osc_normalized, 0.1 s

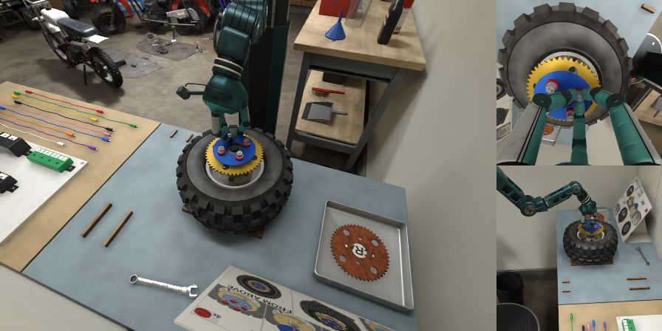R 596 37 218, 0 1 -100, -95 30 1, 8, tips 0 -12 152, 10 6 152, -11 6 152. Base. Camera 1009 177 615, -62 -13 -77, -22 98 1

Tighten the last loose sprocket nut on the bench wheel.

[-0.002, 0.001, -0.002, 0.004, -0.001, -0.327, 1.00, 0.000, 0.000, 0.000, 0.000, 0.000, 0.000, 0.000, 0.000, 0.000, 0.000, 0.000, 0.000]
